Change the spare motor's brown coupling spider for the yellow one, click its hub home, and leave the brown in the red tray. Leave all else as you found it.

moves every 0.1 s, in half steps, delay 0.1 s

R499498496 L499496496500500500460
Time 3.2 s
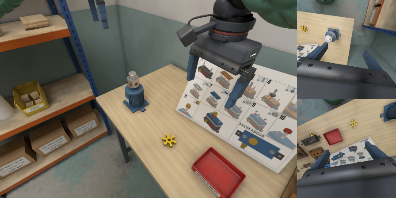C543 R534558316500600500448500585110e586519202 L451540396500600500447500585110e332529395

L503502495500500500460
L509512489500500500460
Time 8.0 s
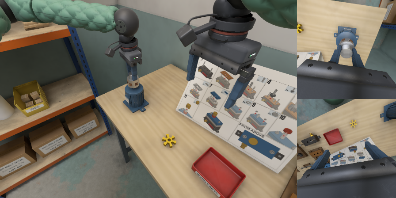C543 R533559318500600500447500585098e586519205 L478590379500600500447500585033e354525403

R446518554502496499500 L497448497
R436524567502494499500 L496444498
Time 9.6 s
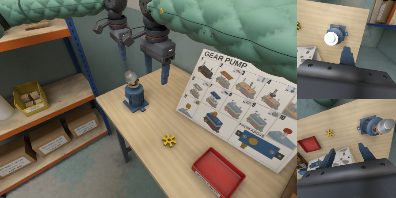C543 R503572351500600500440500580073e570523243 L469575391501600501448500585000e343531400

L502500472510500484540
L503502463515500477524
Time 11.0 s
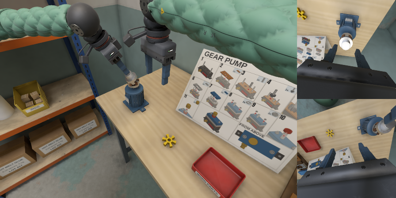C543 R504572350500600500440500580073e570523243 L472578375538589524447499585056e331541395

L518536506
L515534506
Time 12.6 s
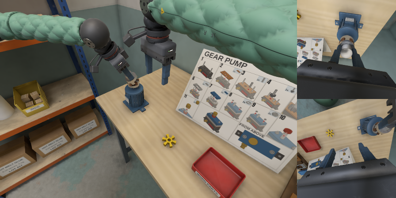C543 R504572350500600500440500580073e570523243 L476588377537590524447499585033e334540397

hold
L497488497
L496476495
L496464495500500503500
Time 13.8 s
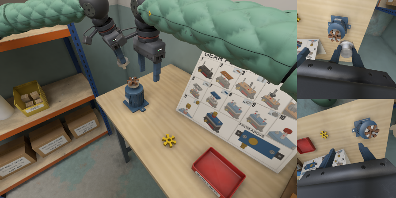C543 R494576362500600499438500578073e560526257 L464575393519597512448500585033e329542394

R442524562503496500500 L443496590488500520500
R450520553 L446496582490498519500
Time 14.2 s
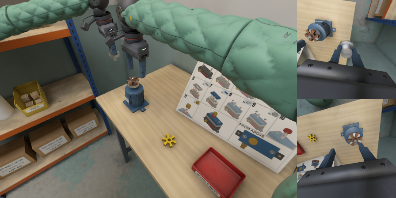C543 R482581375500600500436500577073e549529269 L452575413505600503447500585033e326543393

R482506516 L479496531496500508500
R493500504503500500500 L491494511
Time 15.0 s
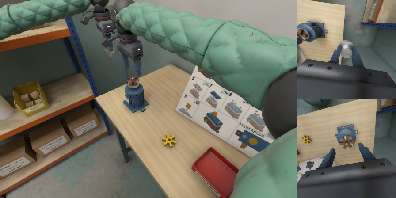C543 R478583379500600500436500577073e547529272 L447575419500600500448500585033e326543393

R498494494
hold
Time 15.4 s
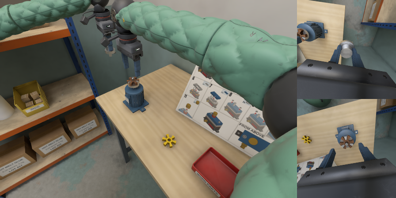C543 R478583379500600500436500577073e547529271 L448575419500600500448500585033e326543393

R499506496
R497518497500502500500
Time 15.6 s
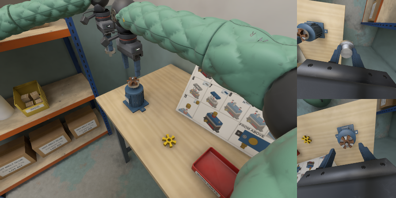C543 R478584379500600500436500577073e547529271 L448575419500600500448500585033e326543393

R497534497
R499544498500502500500
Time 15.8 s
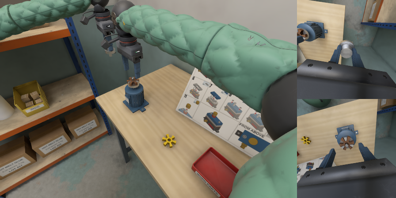C543 R478587379500600500436500577073e547531272 L448575419500600500448500585033e326543393

R500544497500502500500
R500532497
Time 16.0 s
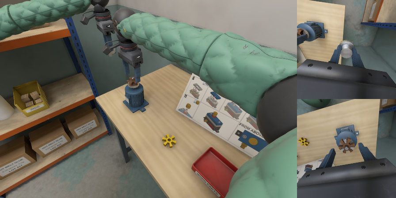C543 R478593379500600500437500578073e547534272 L448575419500600500448500585033e326543393

R499520496
R499510496
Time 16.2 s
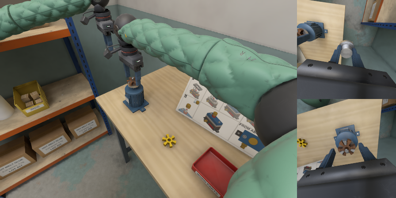C543 R478595379500600500437500578073e547535272 L448575419500600500448500585033e326543393

R499502496
hold
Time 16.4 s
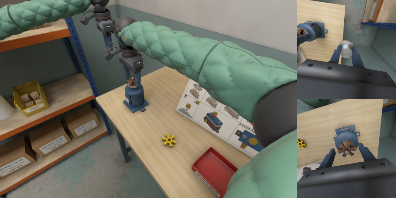C543 R478596379500600500437500578073e547536272 L448575419500600500448500585033e326543393

R499496498500500500476
hold
hold
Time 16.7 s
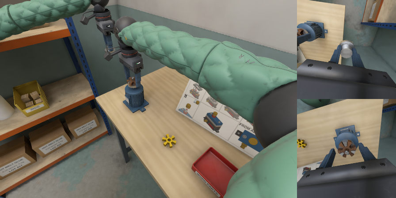C543 R478596379500600500437500578070e547536272 L448575419500600500448500585033e326543393

hold
hold
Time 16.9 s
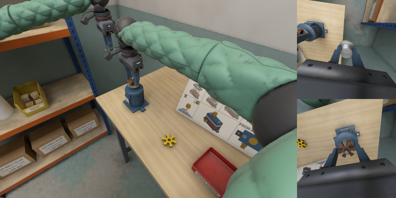C543 R478596379500600500437500578054e547536272 L448575419500600500448500585033e326543393

hold
R499486496500500500494
R499472496
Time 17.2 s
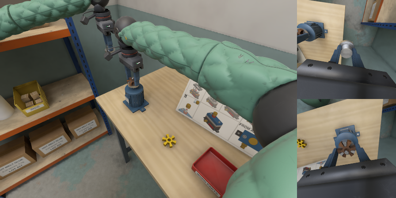C543 R478596379500600500437500578054e547536272 L448575419500600500448500585033e326543393

R499456496
R500448494
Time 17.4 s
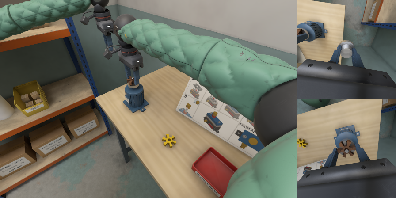C543 R478594379500600500437500578054e547535272 L448575419500600500448500585033e326543393

R507450486
R519458473
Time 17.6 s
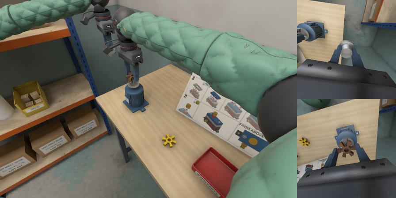C543 R478588379500600500437500578054e547532272 L448575419500600500448500585033e326543393

R538478455
R554498436
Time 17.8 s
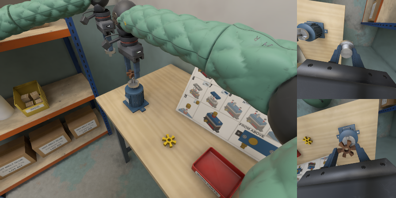C543 R481583375500600500437500578054e552529267 L447575419500600500448500585033e326543393

R563508423
R566512418
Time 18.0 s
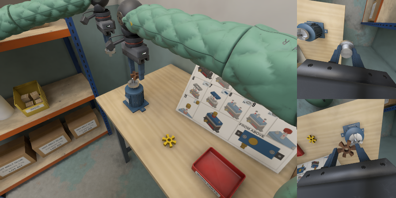C543 R486584370500600500437500578054e555529263 L448575419500600500448500585033e326543393

R568516416
R566520418
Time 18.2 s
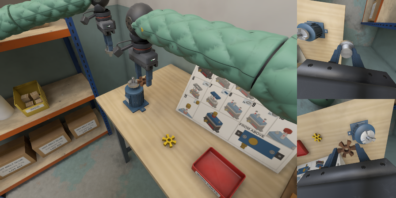C543 R495586359500600500437500578054e566531250 L448575419500600500448500585033e326543393

R569520418
R569520418
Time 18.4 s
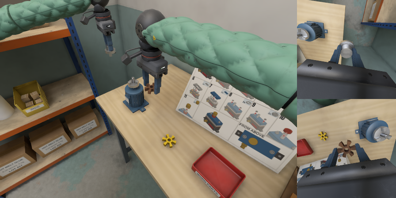C543 R501588353500600500437500578054e569532246 L448575419500600500448500585033e326543393

R569520418
R568520416
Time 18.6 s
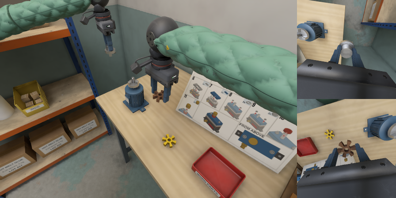C543 R511591342500600500437500578054e578534231 L448575419500600500448500585033e326543393

R568520416
R569520418
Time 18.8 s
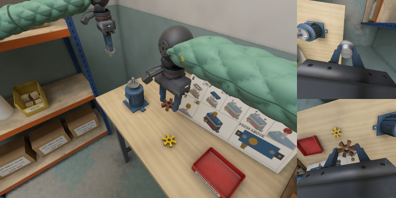C543 R518593333500600500437500578054e583536220 L448575419500600500448500585033e326543393

R568520419
R568520419e524508414
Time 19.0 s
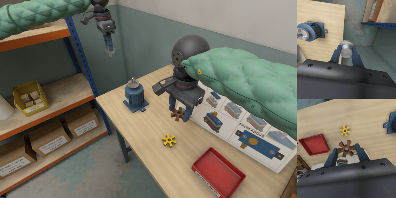C543 R526596324500600500437500578054e586538210 L448575419500600500448500585033e326543393

R568520419e522510411
R569520418
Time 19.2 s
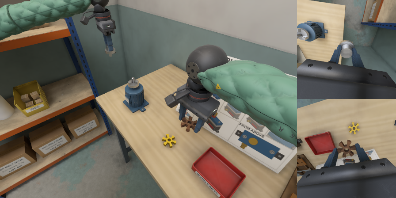C543 R532598318500600500437500578054e588538204 L448575419500600500448500585033e326544393

R565528422502500499500
R563542423
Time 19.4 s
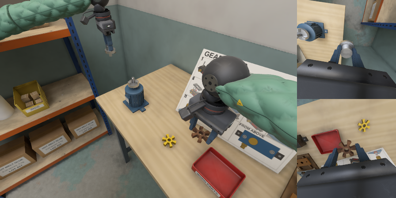C543 R541601307500600500437500578054e591541188 L448575419500600500448500585033e326543393

R552552435
R541556449
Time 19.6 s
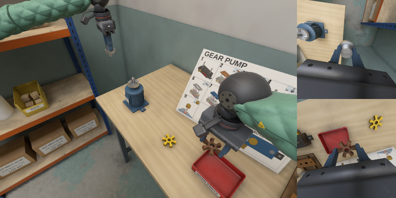C543 R548606300500600501437499578054e592544179 L448575419500600500448500585033e326543393

R526546465
R514528483
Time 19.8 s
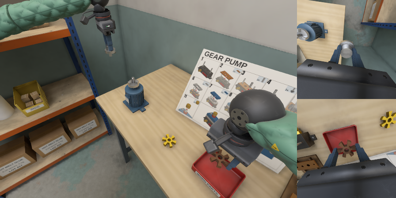C543 R552613295500600501437500578054e592547174 L448575419500600500448500585033e326543393

R505512493
hold
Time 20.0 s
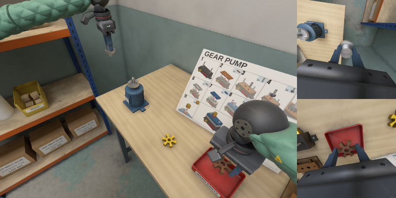C543 R553616294500600500437500578054e592548174 L448575419500600500448500585033e326543393

hold
R499506496500500500505
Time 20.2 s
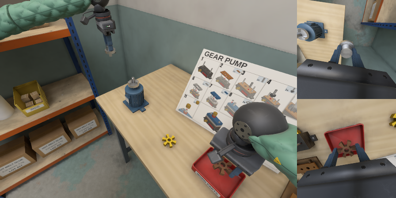C543 R553616294500600500437500578054e592548174 L447575419500600500448500585033e326543393

R499518496e499506514
R500534497
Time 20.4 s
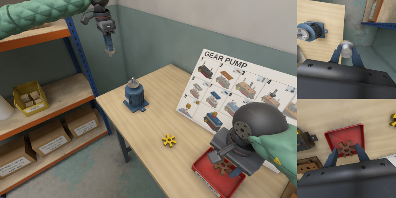C543 R553617294500600500437500578054e592548174 L448575419500600500448500585033e326543393

R500544497
R497542497
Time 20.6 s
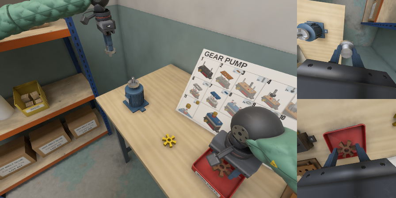C543 R553620294500600500437500578054e592549174 L448575419500600500448500585033e326543393

R499530498
R499520498
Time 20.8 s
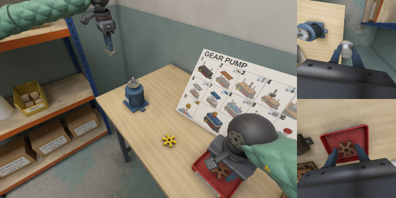C543 R553625294500600500437500578054e592552174 L448575419500600500448500585033e326543393

R500510497500500500514
R500504497
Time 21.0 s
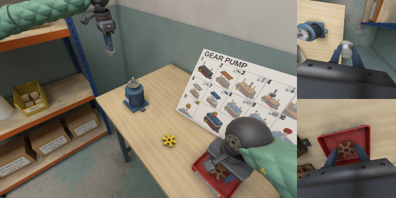C543 R553628294500600500437500578054e592553174 L448575419500600500448500585033e326543393

hold
hold
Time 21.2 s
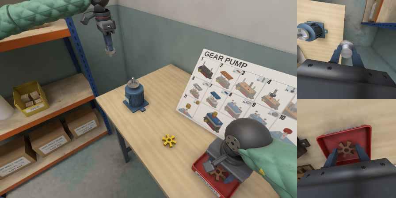C543 R553629294500600500437500578068e592554174 L448575419500600500448500585033e326543393

hold
hold
R499484498
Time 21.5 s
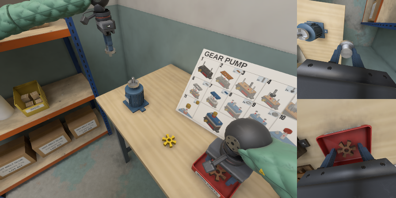C543 R553629294500600500437500578068e592554174 L448575419500600500448500585033e326543393

R499468498
R494446500500502500500
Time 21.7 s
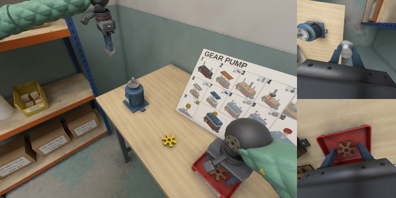C543 R553627294500600500437500578068e592552174 L448575419500600500448500585033e326543393

R487436506500506500505
R467448523500512500500
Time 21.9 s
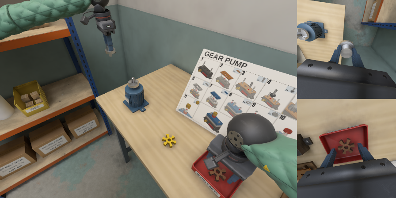C543 R553621294500600500438500579068e592549175 L448575419500600500448500585033e326543393

R449468538500518500500
R432490555500526500500e494500586
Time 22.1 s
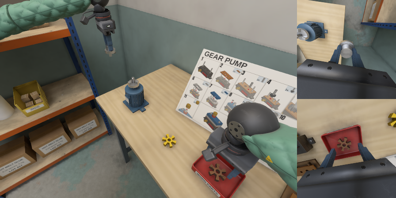C543 R550616296500600500441500581073e592548178 L447575419500600500448500585033e326543393

R419502566500530500500
R412504569500532500500
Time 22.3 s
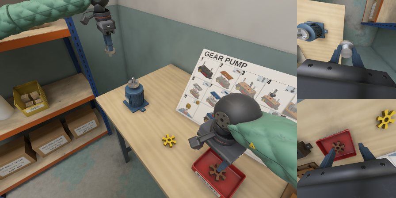C543 R541615304500600500451500587073e590548192 L447575419500600500448500585033e326543393

R413506568500532500500
R421504562502530499500
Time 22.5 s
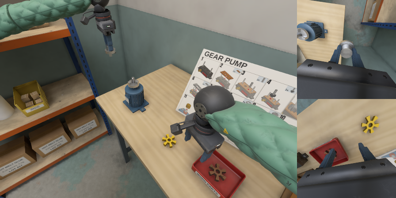C543 R531616312500600499462501593073e588550203 L448575419500600500448500585033e326543393

R427502556502528499500
R449500538500520500500
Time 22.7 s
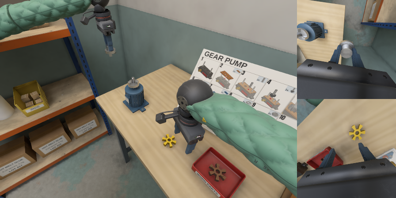C543 R524617317501600500471501596073e587551208 L448575419500600500448500585033e326543393

R467500523501512502500
R487500509
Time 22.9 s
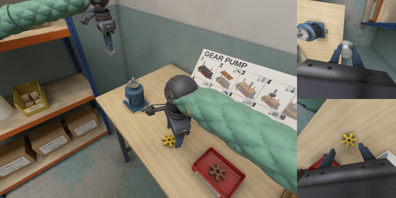C543 R517618323501600499480501598073e584552216 L448575419500600500448500585033e326543393

R496498501
hold
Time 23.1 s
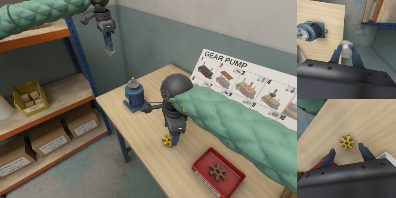C543 R516618324500600500481500598073e584552217 L448575419500600500448500585033e326543393

hold
R499506498
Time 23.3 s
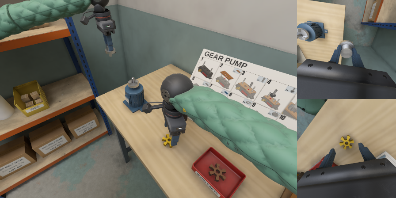C543 R516618324500600500481500598073e584552217 L448575419500600500448500585033e326543393

R499516498
R497532497
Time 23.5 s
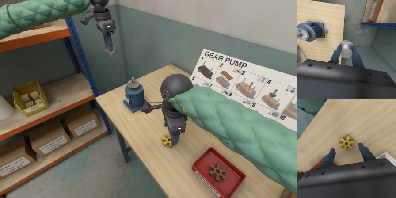C543 R516619324500600500481500598073e584553217 L447575419500600500448500585033e326543393

R499542496
R500540497
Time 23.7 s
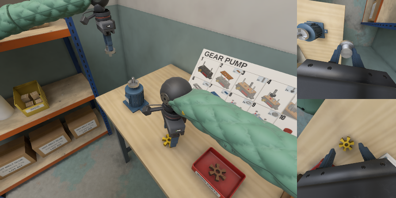C543 R516623324500600500481500598073e583556217 L447575419500600500448500585033e326543393

R500530497
R499518498
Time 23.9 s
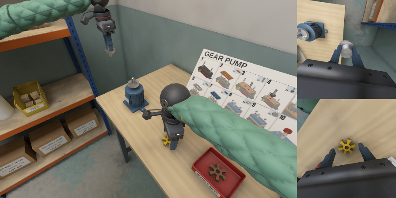C543 R516628324500600500481500598073e583558217 L448575419500600500448500585033e326543393

R499510498
hold
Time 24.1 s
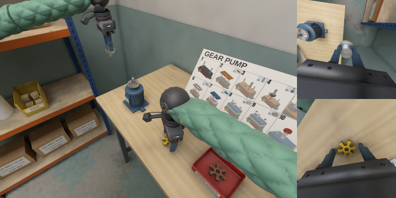C543 R516630324500600500481500598073e583559217 L448575419500600500448500585033e326543393

R499500496
R499498496500500500476
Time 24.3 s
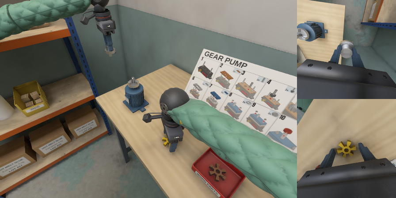C543 R516630324500600500481500598073e583559217 L448575419500600500448500585033e326543393

hold
hold
